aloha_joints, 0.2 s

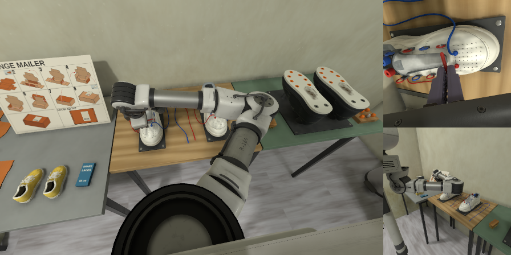R joints 47 85 -87 130 -115 93 165, 678 108 113, 38 -2 -92, -92 -9 -38, 4. Torso joints 616. Base. Head -9 54. Camera 243 -12 618, 59 -10 -80, -16 -99 0
[0.822, 1.479, -1.519, 2.265, -2.002, 1.626, 2.888, 0.03, 0.616, 0.000, 0.000, 0.000, -0.164, 0.935]

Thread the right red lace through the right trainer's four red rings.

[0.868, 1.436, -1.517, 2.258, -2.003, 1.556, 2.825, 0.00, 0.616, 0.000, 0.000, 0.000, -0.164, 0.934]
